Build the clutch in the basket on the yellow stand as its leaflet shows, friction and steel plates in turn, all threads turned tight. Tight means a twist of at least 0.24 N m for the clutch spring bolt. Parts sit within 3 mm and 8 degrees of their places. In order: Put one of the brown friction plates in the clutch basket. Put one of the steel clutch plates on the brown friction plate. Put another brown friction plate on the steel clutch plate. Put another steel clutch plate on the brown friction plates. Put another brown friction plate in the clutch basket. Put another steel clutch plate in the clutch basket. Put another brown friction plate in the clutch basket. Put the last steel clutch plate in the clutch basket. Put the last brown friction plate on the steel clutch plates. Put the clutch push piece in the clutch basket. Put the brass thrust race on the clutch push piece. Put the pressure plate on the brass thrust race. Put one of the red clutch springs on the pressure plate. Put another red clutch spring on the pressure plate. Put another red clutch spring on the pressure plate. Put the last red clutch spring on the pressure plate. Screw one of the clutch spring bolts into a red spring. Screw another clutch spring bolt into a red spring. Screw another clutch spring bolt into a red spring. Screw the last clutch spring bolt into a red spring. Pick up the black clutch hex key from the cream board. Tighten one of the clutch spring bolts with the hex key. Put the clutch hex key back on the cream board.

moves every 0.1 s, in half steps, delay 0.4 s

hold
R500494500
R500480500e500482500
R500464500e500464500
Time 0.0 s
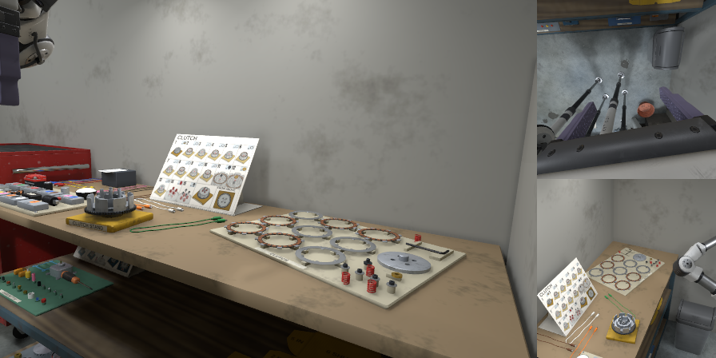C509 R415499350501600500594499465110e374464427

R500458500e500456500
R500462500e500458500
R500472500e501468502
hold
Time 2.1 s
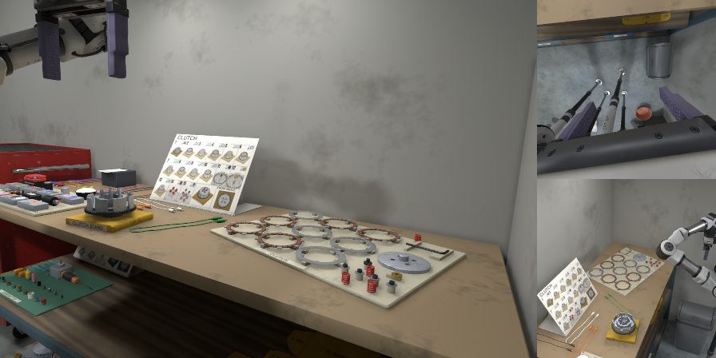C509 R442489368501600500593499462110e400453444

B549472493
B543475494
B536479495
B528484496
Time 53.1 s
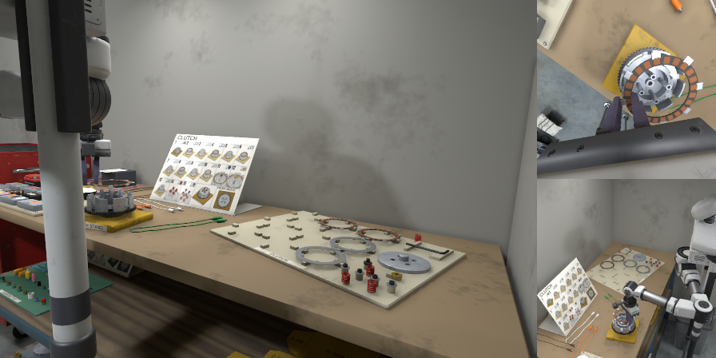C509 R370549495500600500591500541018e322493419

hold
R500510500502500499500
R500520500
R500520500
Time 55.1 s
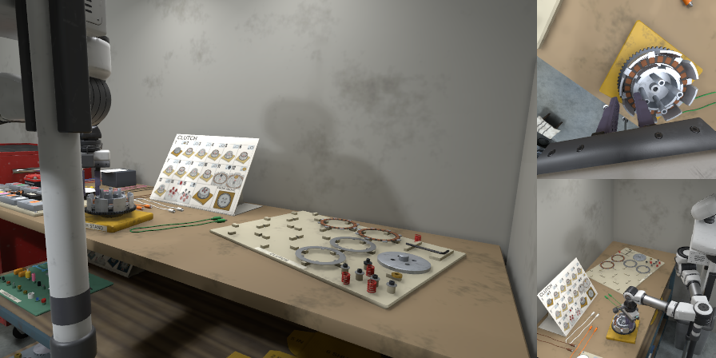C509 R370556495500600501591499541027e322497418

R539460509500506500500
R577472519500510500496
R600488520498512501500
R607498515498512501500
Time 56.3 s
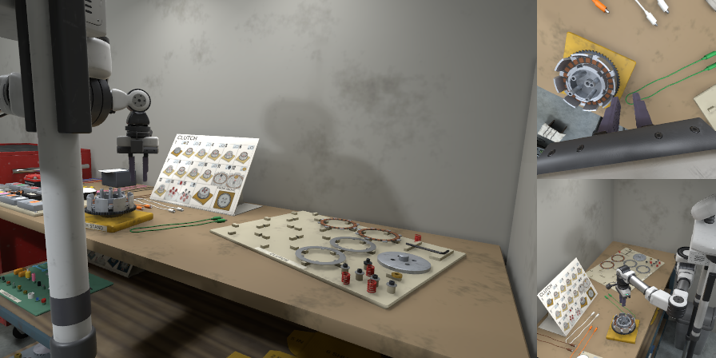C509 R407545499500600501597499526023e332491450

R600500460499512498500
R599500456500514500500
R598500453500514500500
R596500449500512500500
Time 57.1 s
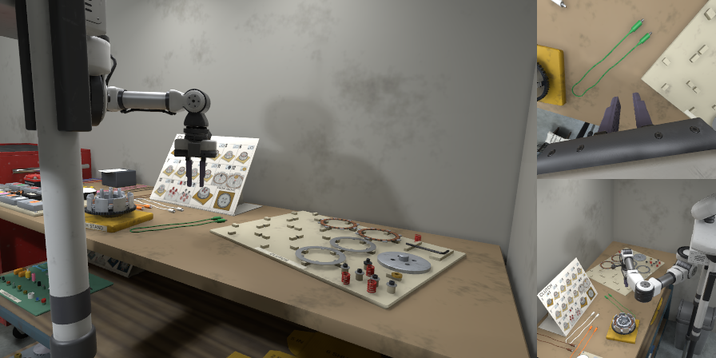C509 R450545487500600500600500508023e363488482

R591500440499512498500
R589500439499514498500
R589500439500514500500
R589502439500512500500
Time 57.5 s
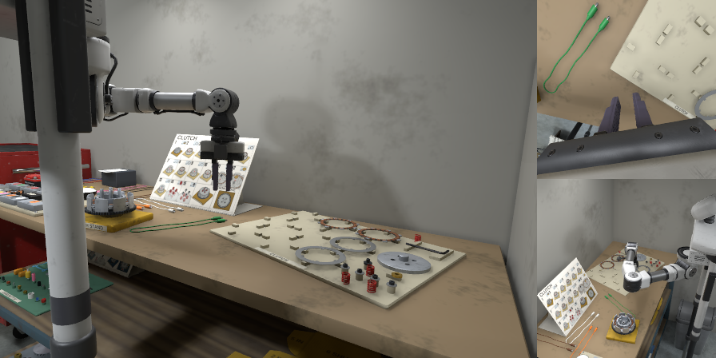C509 R470545475500600500600500499023e385488492

R589506439500512500500
R587514440500512500500
R584530445499512498500
R578548451501512497500
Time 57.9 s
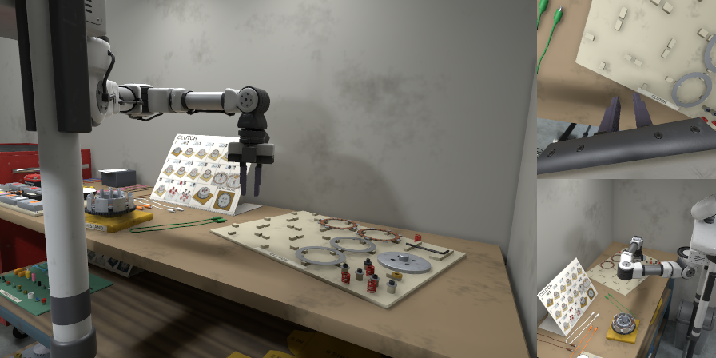C509 R493545460500600500599500488023e410487496

R561568462499512498500e571540479
R543578472500512500500
R523568486499508498500
R507550495499504498500
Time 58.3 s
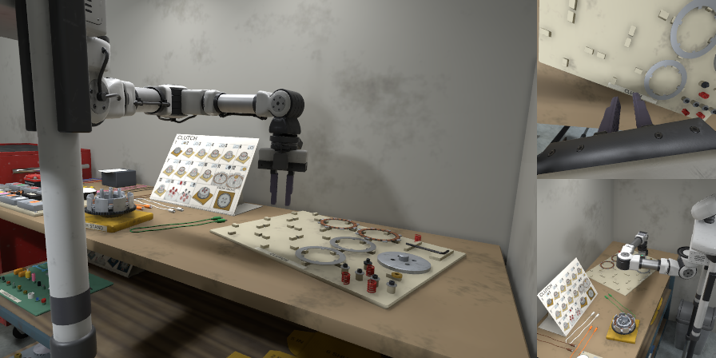C509 R512548448499600500598501479023e435488493

R500526500
hold
hold
hold
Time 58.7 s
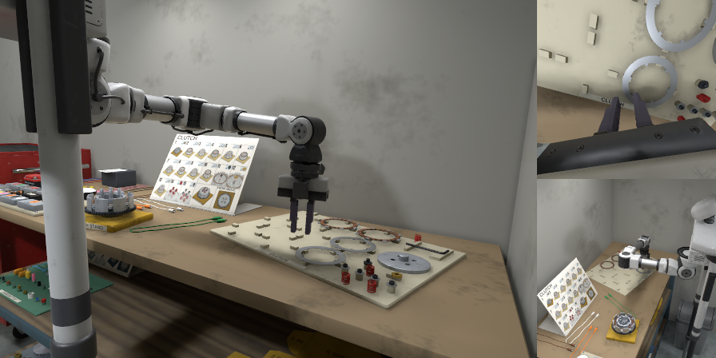C509 R522563441499600500596501472023e447496489

hold
R498514501
R496528501501500497500
R496528501
R496524501
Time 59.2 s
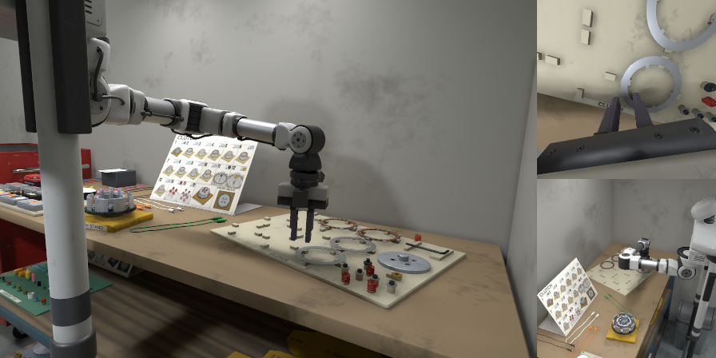C509 R522567441500600500596500471023e447497489

R497520499500498500500
R500516500
hold
R500504500
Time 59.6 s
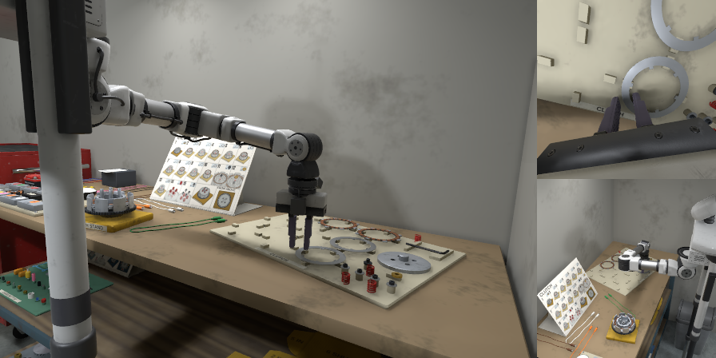C509 R521572441501600500596499471023e446499489

R500500500500500500484
R500500500
hold
hold
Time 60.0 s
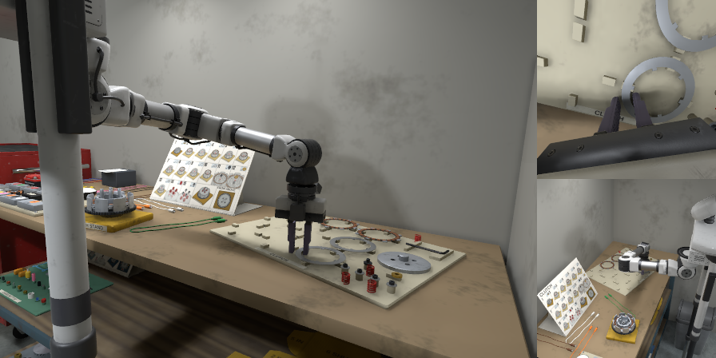C509 R521574441501600500596499472023e446501489

hold
hold
hold
hold
R500478500
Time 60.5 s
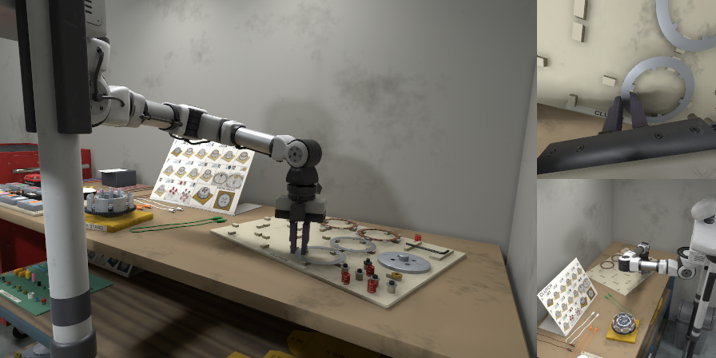C509 R521574441501600500596499472014e446501489

R498454501
R490426508500498500500e486472507
R479408520500494500500e469458515
R461410535500492500500
R445422547500492500500
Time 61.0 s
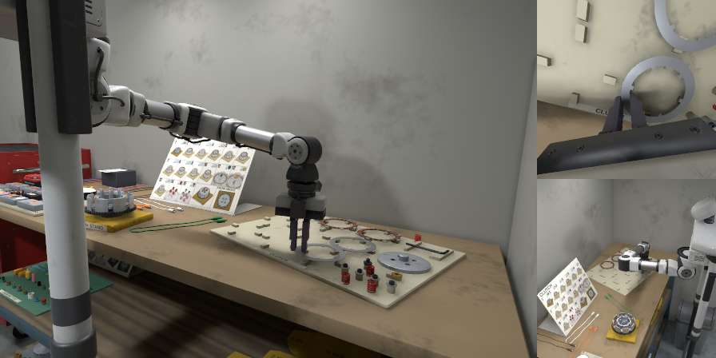C509 R521571442501600500596499472013e446500489

R432440558498492501500
R421460564499492503500
R416480568501492502500e393496515
R413492567500492500500
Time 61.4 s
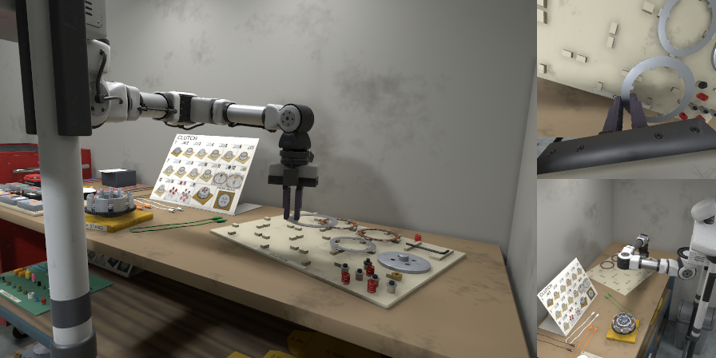C509 R516555446501600500597499476013e439492492

R411500566500492500500
R408500564501492502500
R408500562501492502500
R408500558498492501500
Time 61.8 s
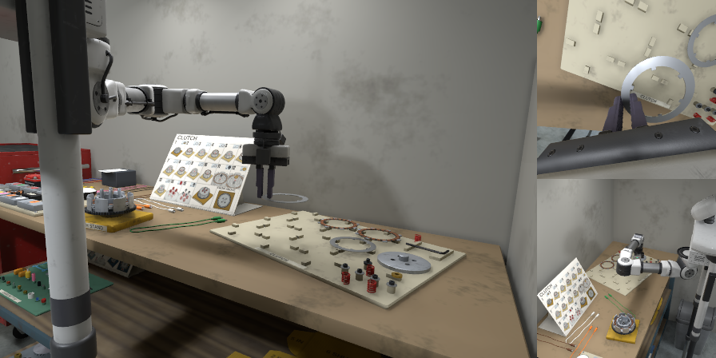C509 R500546459501600500598499481013e417487496

R406500557498492501500
R403500556500492500500
R402500552501492502500e395510455
R402498547501492502500
